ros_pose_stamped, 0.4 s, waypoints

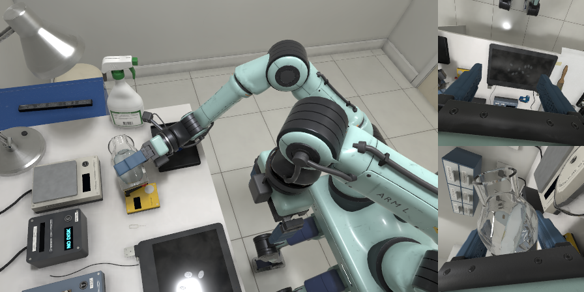R 554 -275 128, 93 36 -11, 9 -47 -88, 73. L 297 -24 327, 0 0 -100, 0 100 0, 94. Camera 478 134 814, -23 -51 -83, -96 27 10
right_pose: {position: {x: 0.5537, y: -0.2752, z: 0.1276}, orientation: {x: -0.697, y: 0.258, z: -0.499, w: 0.446}}
right_gripper: {position: 0.0732}
left_pose: {position: {x: 0.2967, y: -0.0240, z: 0.3269}, orientation: {x: 0.000, y: 1.000, z: 0.000, w: 0.000}}
left_gripper: {position: 0.0940}

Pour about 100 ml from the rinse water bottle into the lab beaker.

right_pose: {position: {x: 0.5548, y: -0.2770, z: 0.1284}, orientation: {x: -0.693, y: 0.263, z: -0.494, w: 0.455}}
right_gripper: {position: 0.0629}
left_pose: {position: {x: 0.2965, y: -0.0238, z: 0.3270}, orientation: {x: 0.000, y: 1.000, z: 0.000, w: 0.000}}
